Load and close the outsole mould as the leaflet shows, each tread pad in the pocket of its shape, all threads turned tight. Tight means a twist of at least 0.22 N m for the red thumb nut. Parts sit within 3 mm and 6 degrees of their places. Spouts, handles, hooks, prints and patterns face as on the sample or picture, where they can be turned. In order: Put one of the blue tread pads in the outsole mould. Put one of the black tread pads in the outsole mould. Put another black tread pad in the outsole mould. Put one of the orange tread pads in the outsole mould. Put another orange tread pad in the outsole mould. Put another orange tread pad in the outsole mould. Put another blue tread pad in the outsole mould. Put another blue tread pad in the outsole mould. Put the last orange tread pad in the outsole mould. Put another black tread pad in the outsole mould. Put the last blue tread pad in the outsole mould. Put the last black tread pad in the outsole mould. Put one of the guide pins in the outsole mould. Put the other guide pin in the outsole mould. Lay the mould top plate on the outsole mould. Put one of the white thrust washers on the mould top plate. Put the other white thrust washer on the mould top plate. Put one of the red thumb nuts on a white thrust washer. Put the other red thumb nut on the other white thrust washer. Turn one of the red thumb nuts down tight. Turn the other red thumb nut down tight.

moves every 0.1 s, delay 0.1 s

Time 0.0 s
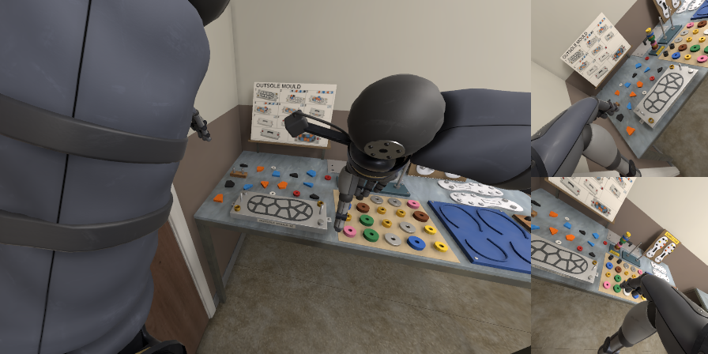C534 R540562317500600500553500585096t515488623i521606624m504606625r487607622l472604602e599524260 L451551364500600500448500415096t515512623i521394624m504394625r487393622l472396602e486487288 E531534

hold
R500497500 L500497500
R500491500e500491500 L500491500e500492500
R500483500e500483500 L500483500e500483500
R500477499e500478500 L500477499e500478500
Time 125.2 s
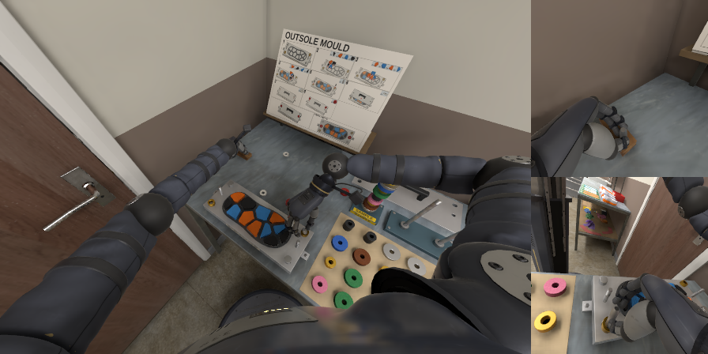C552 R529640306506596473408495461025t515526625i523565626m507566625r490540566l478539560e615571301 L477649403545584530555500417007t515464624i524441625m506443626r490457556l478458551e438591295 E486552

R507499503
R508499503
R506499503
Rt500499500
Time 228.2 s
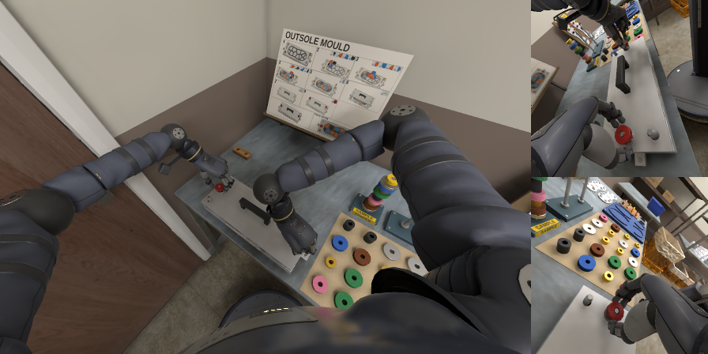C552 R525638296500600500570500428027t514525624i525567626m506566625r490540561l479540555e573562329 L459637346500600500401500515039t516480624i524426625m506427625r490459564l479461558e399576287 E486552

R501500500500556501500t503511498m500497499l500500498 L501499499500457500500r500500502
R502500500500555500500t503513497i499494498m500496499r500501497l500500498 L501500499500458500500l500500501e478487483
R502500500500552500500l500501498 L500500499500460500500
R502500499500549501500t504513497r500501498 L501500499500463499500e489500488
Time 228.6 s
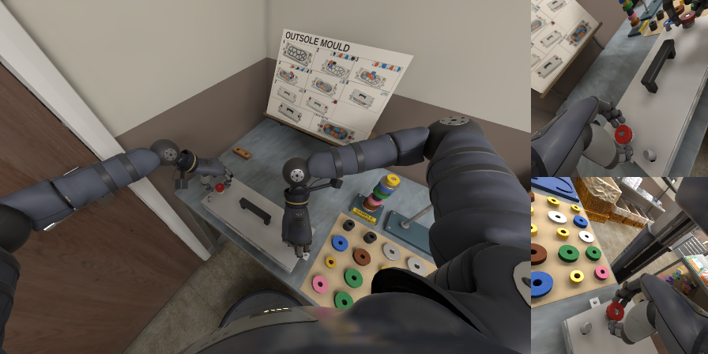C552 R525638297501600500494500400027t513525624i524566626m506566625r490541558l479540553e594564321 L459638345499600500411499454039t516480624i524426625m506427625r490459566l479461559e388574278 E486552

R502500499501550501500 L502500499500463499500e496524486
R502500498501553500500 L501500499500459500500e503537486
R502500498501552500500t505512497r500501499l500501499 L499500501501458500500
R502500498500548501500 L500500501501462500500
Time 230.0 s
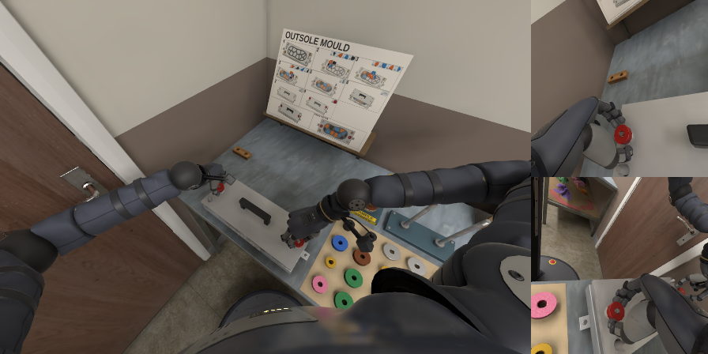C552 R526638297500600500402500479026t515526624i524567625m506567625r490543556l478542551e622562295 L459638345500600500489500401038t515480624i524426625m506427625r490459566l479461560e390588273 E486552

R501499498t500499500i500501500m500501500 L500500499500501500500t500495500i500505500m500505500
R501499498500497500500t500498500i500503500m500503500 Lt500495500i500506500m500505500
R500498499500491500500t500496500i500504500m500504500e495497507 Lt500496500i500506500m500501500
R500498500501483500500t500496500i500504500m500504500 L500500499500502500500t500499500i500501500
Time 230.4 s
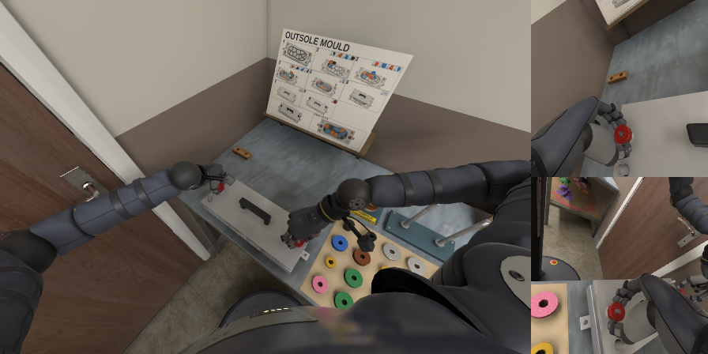C552 R526638296500600500403500476030t515524624i524569625m506570625r490543556l478542551e622562295 L459638345500600500488500401028t515475625i524432626m506431626r490459566l479461560e390588273 E486552

R500499500501469499500i500504500r500499501l500499501 L500500500500507500500t500496499i499502499m500503499r500500499
R499500500500457499500r500497503 L500500500500514500500t501492498i499504498m500506498r500500497l500500498
R498499500500454500500t500499500m500501500r500498506l501498505 L499500500499526501500t501491498i499506499m500507498l501500497e489483498
R499499500500456500500r500499504l501499504 L499501499499537501500t500490498i499506499m500507498r500500497e488474502
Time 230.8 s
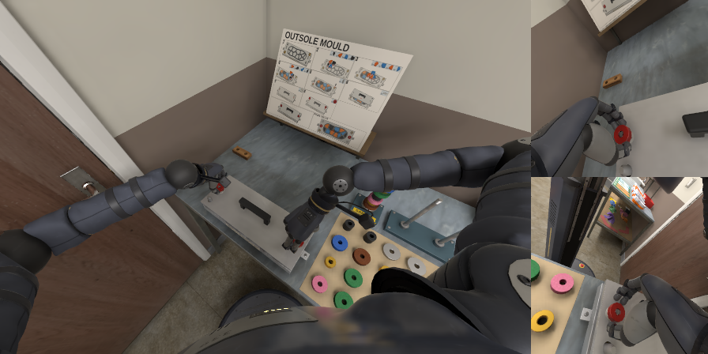C552 R526637296500600500426501432038t515521624i524573626m506573625r490541558l478541552e616562303 L459638345500600500473500404026t516473624i524433625m506432626r490459565l479461559e389587273 E486552

R500500500500458500500r500500503l501498504 L499500499500540500500r500500497l501499497
R500500500500461500500r500500502l501498503e465500527 L499500499500539499500t499489497i499506498r500500497
R499500500500463499500 L499500500500538499500r500500497l500500498
R499500500500463499500r500500502l500500502 L499500500500538500500r500500497l500500498
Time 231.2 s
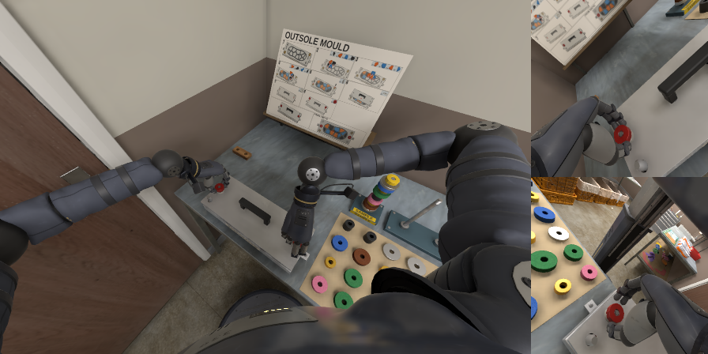C552 R526637296500600501478500402038t515520624i524574626m506574625r490540562l479538557e602562315 L459638345499600500425499434025t516473624i524433625m506432626r490459561l479460555e385578274 E486552

R499500500500461500500r500500502 L499500500500540500500
R500500500500460500500r500500502 L500500501500542500500r500499497l500499498
R500500500500455499500r500500502l500501501e458499518 L500500501500546500500
R499500500500451499500 L500500500499551500500
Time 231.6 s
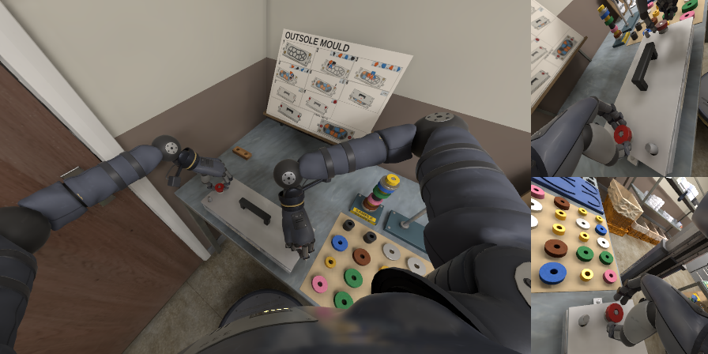C552 R525637296500600500536500407038t515520624i524574626m506574625r490540565l479538558e588563324 L459638346499600500401499488025t516473624i524433625m506432626r490459558l479460553e391578279 E486552

R499500500500448500500e455495514 L500500501499554500500r499499498l500499499
R500500500500448500500l500500501 L501500500500555500500
R500500499501448500500 L501500500500555501500e554486531
R500500499501448500500 L501500500500555501500
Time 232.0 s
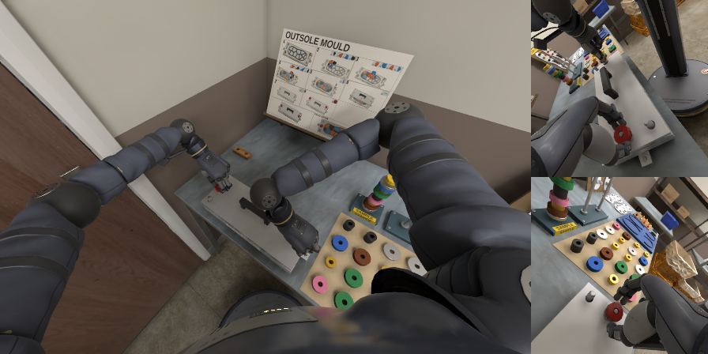C552 R525637297500600500591500459039t515520624i524574626m506574625r490540566l479539559e570561330 L459638346501600501421500562025t516473624i524434625m506433625r490458556l478459552e408578292 E486552

R500501499500448499500 L501500500500554501500
R500502499500450499500e471492503 L501500500499552501500
R500502500500467500500 L501500500499535502500t498489497r500499499l500500499
R500501500500488500500
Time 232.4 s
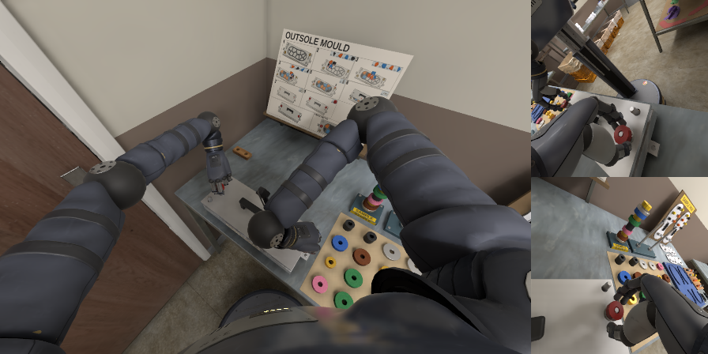C552 R525638296500600500595500532039t515520624i524574626m506574625r490540566l478539560e556559332 L459638346501600500485500599025t516474624i524434625m506433625r490458556l478459552e430573301 E486552

L501500499500503501500
hold
hold
R501500499t500503500i500496500m500497500 Lt498491498i500504499m500505498
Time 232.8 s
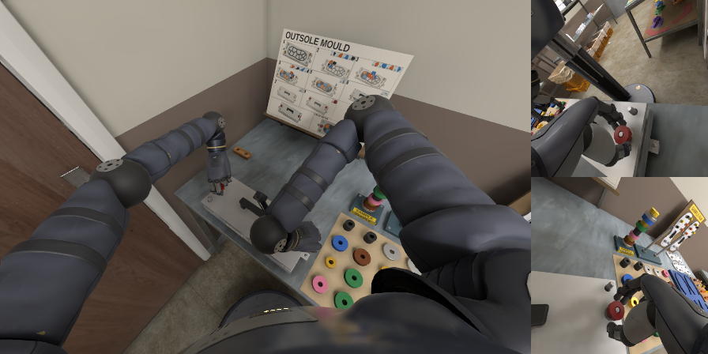C552 R525638296500600500593500535039t515520624i524574626m506574625r490540566l478539560e554558332 L459638346500600500491500600025t516474624i524434625m506433625r490457555l478459551e433572301 E486552

Rt500504500i500494500m500495500 L501499500500499500500t499497500i500501500m500502500
R501500500500501500500m500495500 Lt500501500i500499500m500499500
Rt500504500i500494500m500495500 L501499500500498500500t500502500i500498500m500498500
Ri500499500m500495500 L501498500500494501500t500503500i500497500m500497500
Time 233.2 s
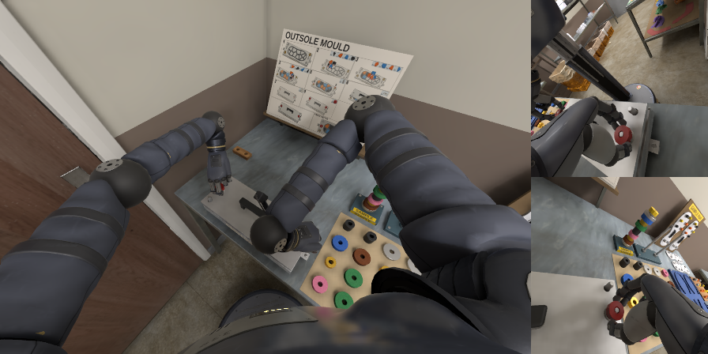C552 R525638296500600500594500535030t515524624i524569626m506569625r490540566l478539560e554558332 L459638346501600500490500599028t516475625i524433625m506432626r490457555l478459551e433572302 E486552

R500500500500502500500t500499500m500495500 L500498500500488501500t500504500i500496500m500496500e492498499
R499500499500508500500t500501500i499497499m500499500 L499499499500477500500t500504500i499495500m500495500r500501502l500501501
R499500499500516500500t501506499i499494499m500498499r500500499l500500499 L499499499500466500500t499503500r500502506l501502505
R499500500500531500500t501507499r500500497l501500497 L498500500500461500500r500501505l501501504
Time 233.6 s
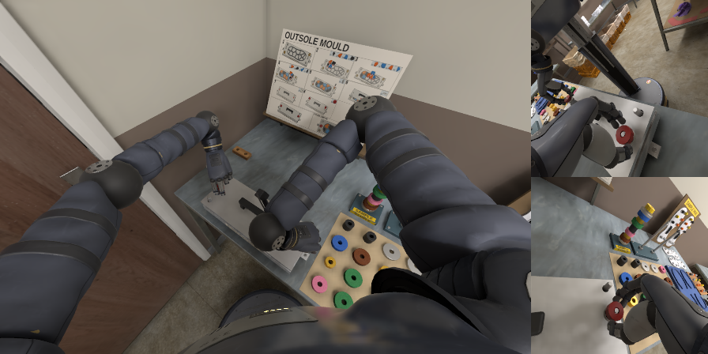C552 R525638296500600501596500527029t515524624i524568626m506567626r490540566l478539560e554559332 L459638346500600500465500594036t516479624i524428625m506427626r490458556l478459551e428572301 E486552

R499500500500546500500t501507499 L498500500500460499500i500499500r500501507l501501506e459506485
R500500500500553500500t501507498m500496498r500500497 L500500499500460499500
R500500500500554501500i499494498r500500497l501500497e537505494 L500499499500460500500r500501505l500501504
R501500500500553501500 L500499499501459500500r500500502l500500502
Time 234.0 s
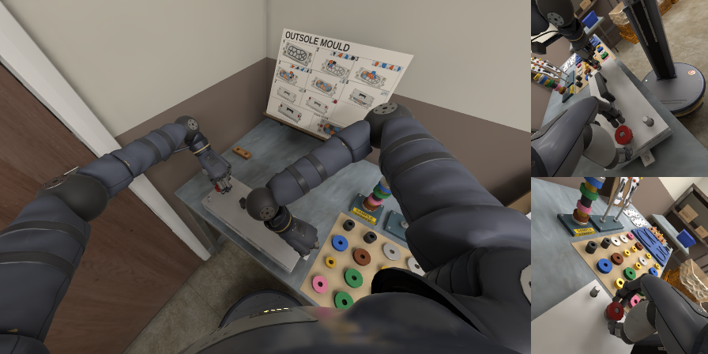C552 R525638296501600501592500461028t514525624i524567626m507567625r491540562l479539557e565562331 L459637346500600500418500558039t515480624i523426625m506426626r490459564l479461558e412575295 E486552

R501500500500553501500t502508499i499495499r500500497 L499500499501459499500
R501500500500554500500r499500497l500500498e545502485 L499500499500460499500r500500501e466501475
R501499500500554500500t503510498 L500500499500460499500
R501500500500553501500t503511498i499495499r500501498l500501498 L501500500500460500500
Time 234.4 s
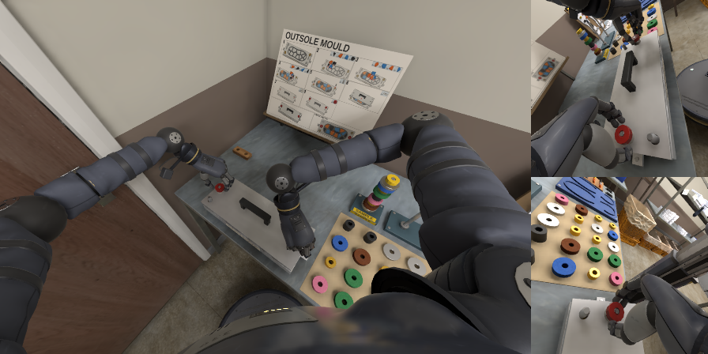C552 R525638297501600501536500407028t514524624i524567626m507566625r490540559l479539554e583564326 L459638346500600500400500501039t515480624i524426625m506426626r490460566l478461559e396578284 E486552

R502500500500553501500t503512497i499494498m499496498e548499473 L501500499500460500500
R502500499500553501500m499496499r500501499 L501499499500461500500
R502500499500552501500t504511498r499501499l500501499 L501499499500462499500e488501487
R502500498500552501500 L501499499500461499500e494517486
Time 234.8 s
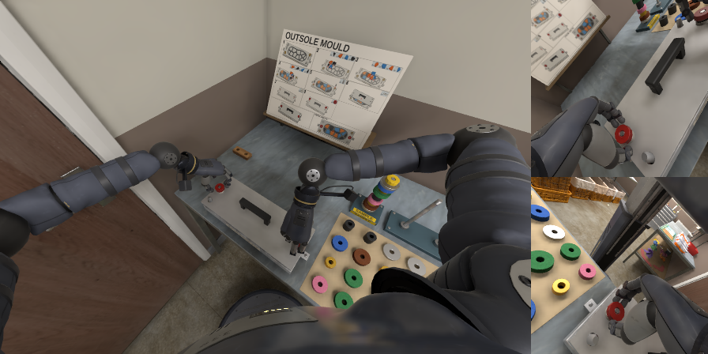C552 R525639297500600500467501406027t514525624i524567625m506567625r491541558l479540552e603564315 L459638345499600500412499452039t515480624i524426625m506426626r490460566l478461559e387575277 E486552

R501500498501552500500 L500500500500460500500
R501500498500548500500m500495498r500501499l500501499 L500501500500462500500
R501500498500544501500 L501502501501466500500
R501500497501535501500e518504473 L500502501501473500500
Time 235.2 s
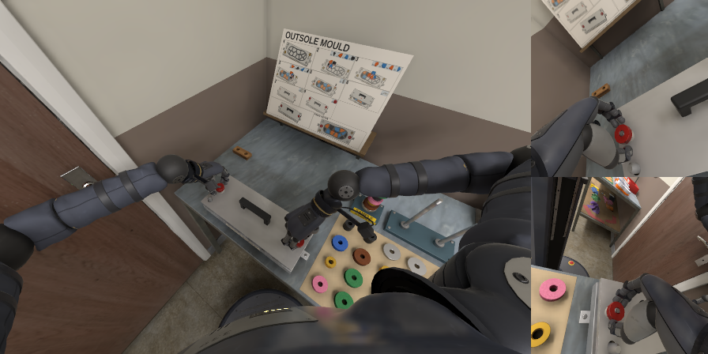C552 R526638297501600500408500461027t514526624i524567625m506567625r490542556l478541551e618562300 L459638345500600500457500410039t515480624i524426625m506426626r490460566l478461559e386581273 E486552

R501499497501519500500 L500501501500485500500
R501499498500505500500
R500500498 L500500500
hold
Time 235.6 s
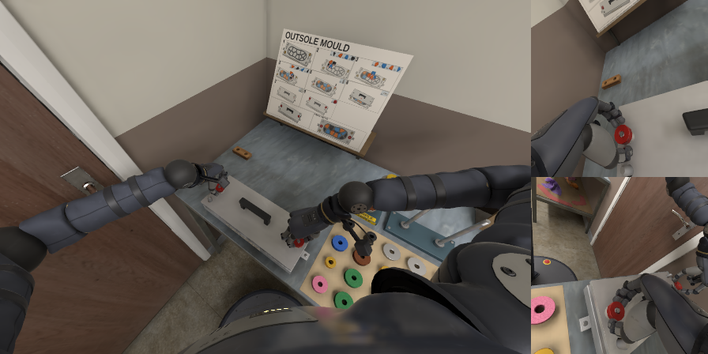C552 R526638297500600500401500486027t515526624i524567625m506568625r490542556l478542551e623563293 L459638346500600500475500403039t515480624i524426625m506426626r490460566l478461559e388585273 E486552

Rt501506499i500495499m500496499r500501500 Lt500495500i500505500m500506500
R500499498t500501500i500499500m500499500r500501500
Rt500499500i500501500m500501500r500499500 L500500499500501500500t500495500m500506500
Rt500498500i500503500m500503500r500499500 Lt500495500i500505500m500506500
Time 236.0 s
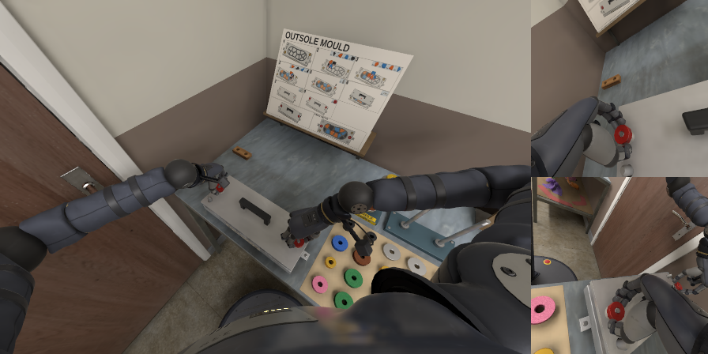C552 R526638297500600500401500485028t515525624i524568626m506568626r490543556l478542551e623563293 L459638345500600500475500403030t515476624i524430625m506431626r490460566l478461559e388585273 E486552

R500499499501496500500t500497500i500504500m500504500 L500500499500501500500t500496500m500501499
R500498499501489500500t500496500i500505500m500505500r500500501l500499501 Lt500499500i500501500m500502499
R500498500500480500500r500498503 L500500499500503500500t500495499i500502499m500504498r500500499
R500499500500467499500r500499506l501498505 L500500500500508500500t501491498i499504499m500507498r500500497l501500498
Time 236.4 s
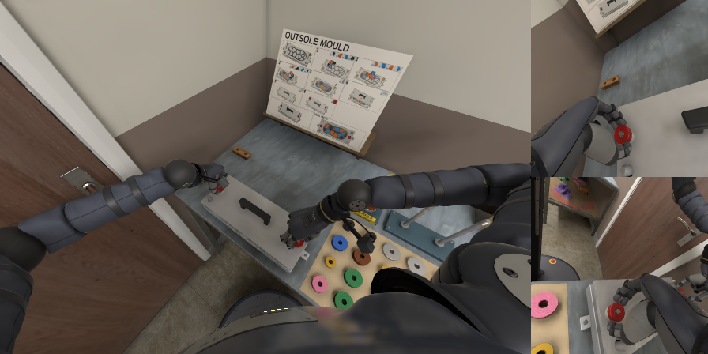C552 R526638296500600501403500474036t515522624i524572626m506573626r490541557l478541551e622563294 L459638345500600500473500404028t515475625i524431626m506431626r490460566l478461559e388585273 E486552

R499500501500457500500m501500500r500499504l501499504 L500500500500514500500t501489497i499506498m500508497
R499500500500456500500t501499500r500500503l501498504 L500500499500525500500m500507498r500500497l501499497
R499499500500458500500r500500502l500499504 L500500499500534500500t500489497i500506499m500508498r500500497e493479504
R500499500500459500500r500500502l500500504 L500500499500538500500r500500497l501500498
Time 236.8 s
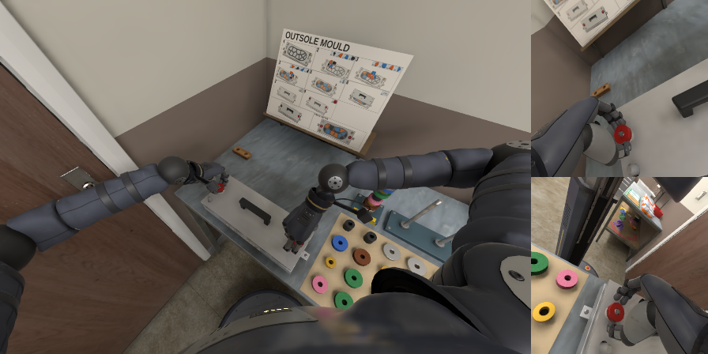C552 R526638296500600501434501425038t515520624i524574626m506574625r490540562l479539556e614565304 L459638345500600500447500415026t516473624i523432625m506432625r490460563l479460557e386582272 E486552

R500500500500460500500r500500502e467503527 L500499500500537500500r500500497l500500498
R500500500500461499500r500500502 L500500500500537500500r500500497l500500498
R499500499500459499500r500500502 L500500499500540500500t500493498i499504499m500506498l500500498
R499500499500457499500r500500502e461501524 L499500499500542500500t500492498m500505498r500499497l500499498
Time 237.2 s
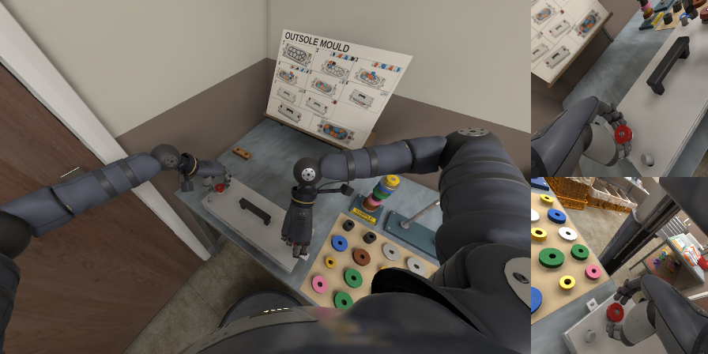C552 R525638297500600501481500402039t515520624i524574626m507573625r490540564l479539559e601566316 L459639346499600500414499449026t515474624i524433625m506433626r490460560l479460554e387576276 E486552

R499500500500454500500 L499500500500545500500l500499498
R500500500500450500500 L500500500500548500500
R500500500500448499500e456496518 L500500500500550500500
R499500500501448499500 L500500500500550500500r500499499l500499499
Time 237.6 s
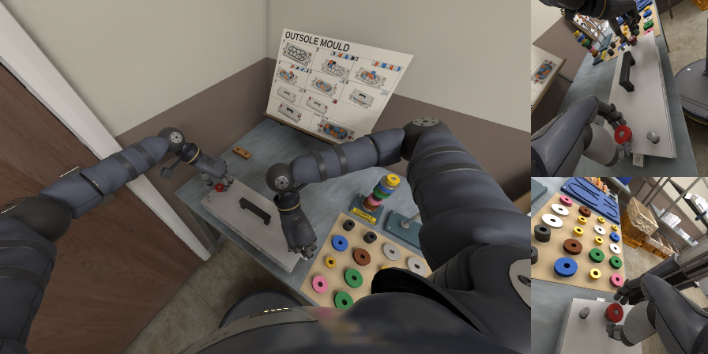C552 R525637296500600500556500417039t515520624i524574626m507573625r490540566l479539559e584567325 L459638346500600500402500521026t515474624i524432625m506433625r490459557l478459552e397578285 E486552

R499500499500448500500 L500500500500550500500e548488529
R499500498500448500500e460490509 L500500499500550501500t500490498i500505499m500506498
R500501499500448500500e459481508 L500500500501551501500t500489498r499499499
R500502499500448499500 L500500500500551501500t500488497i499505499
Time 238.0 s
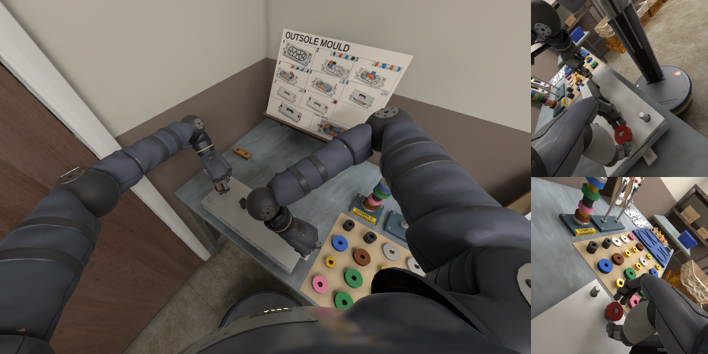C552 R525638296500600500598501481039t515520624i524574626m507573625r490540566l479539559e566564330 L459638346500600500442500582026t516474624i524433625m507433625r490458556l478458551e417575297 E486552

R500501499500460499500 L500500500500539501500
R500500499500481500500 L500500500500519501500r500499500
hold
Lt499492498i500504499m500504499
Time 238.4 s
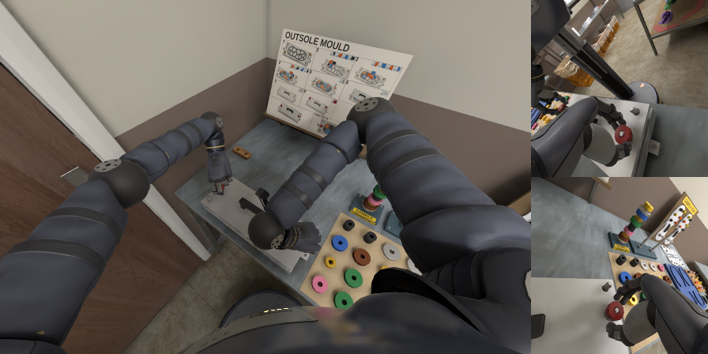C552 R525638296500600500596500528039t515520624i524574626m507573625r490540566l479539559e555559332 L459638346500600500484500599026t516474624i523433625m507433625r490457556l478458551e432572301 E486552

hold
hold
hold
R500501500
hold
